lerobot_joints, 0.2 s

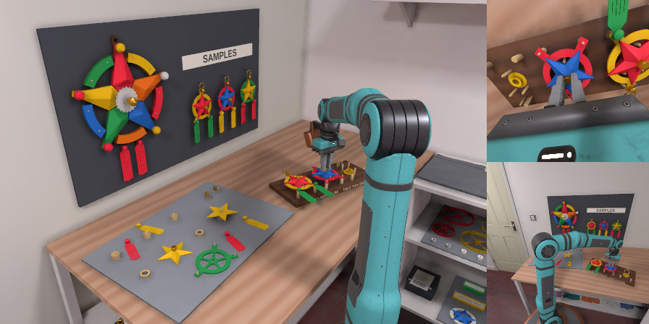R joints 67 1 108 0 71 -30, 296 -547 74, 1 0 -100, 60 80 0, 13. Camera 85 719 708, 36 -82 -44, -92 -39 -1
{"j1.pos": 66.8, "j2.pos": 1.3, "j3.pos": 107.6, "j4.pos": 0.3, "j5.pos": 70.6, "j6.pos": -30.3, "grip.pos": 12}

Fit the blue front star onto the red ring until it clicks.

{"j1.pos": 66.8, "j2.pos": 1.4, "j3.pos": 107.6, "j4.pos": 0.0, "j5.pos": 70.9, "j6.pos": -30.1, "grip.pos": 24}
